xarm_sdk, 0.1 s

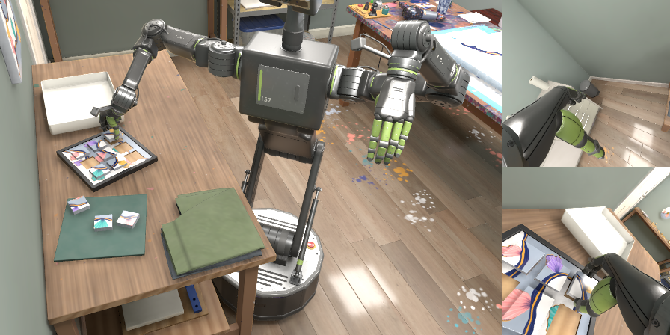R 168 -608 845, 1 0 -100, -49 -87 -1, 49, tips 16 14 124, 24 78 125, 7 78 126, -10 41 59, -22 40 54. L 497 297 1295, 0 0 -100, -100 0 0, 96, tips 15 12 123, 21 -106 124, 4 -106 125, -13 -107 122, -28 -104 102. Base. Camera 1339 241 1871, -74 -19 -65, -30 95 6
right.set_servo_cartesian([167.9, -608.1, 845.2, -179.6, -0.7, -29.1])
right.set_gripper_position(430)
right.move_thumb(15.6, 14.5, 124.1)
right.move_index(23.9, 78.1, 125.5)
right.move_middle(6.7, 78.0, 125.6)
right.move_ring(-10.2, 41.5, 58.6)
right.move_little(-21.7, 40.4, 53.6)
left.set_servo_cartesian([497.1, 297.3, 1294.9, 179.9, 0.0, -90.0])
left.set_gripper_position(850)
left.move_thumb(15.1, 12.0, 123.1)
left.move_index(21.1, -105.6, 124.2)
left.move_middle(4.0, -106.2, 125.3)
left.move_ring(-12.5, -106.9, 121.5)
left.move_little(-28.1, -104.4, 102.2)
base.move(0.0, 0.0, 0.0)

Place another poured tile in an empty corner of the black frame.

right.set_servo_cartesian([167.9, -607.6, 843.2, -179.5, -1.4, -28.9])
right.set_gripper_position(296)
right.move_thumb(16.1, 21.3, 123.3)
right.move_index(23.5, 75.5, 125.1)
right.move_middle(6.5, 74.6, 124.9)
right.move_ring(-10.3, 41.6, 58.2)
right.move_little(-20.9, 40.2, 52.8)
left.set_servo_cartesian([497.2, 297.3, 1294.8, 179.9, 0.0, -90.0])
base.move(-0.3, 0.0, 0.0)
